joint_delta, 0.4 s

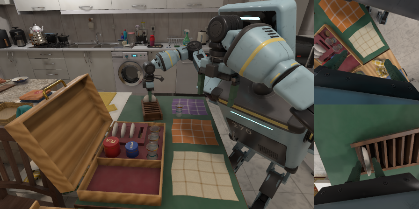R joints 78 130 -64 107 114 -71 8, 230 -651 873, 0 0 -100, 46 89 0, 33. L joints 154 -2 -65 81 -61 115 -84, 361 -57 1137, 0 0 -100, 0 100 0, 110. Torso joints 288. Base. Camera 827 260 1386, -52 -72 -46, -81 59 -1

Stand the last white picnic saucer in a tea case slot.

R500497493502496508502500 B500500500
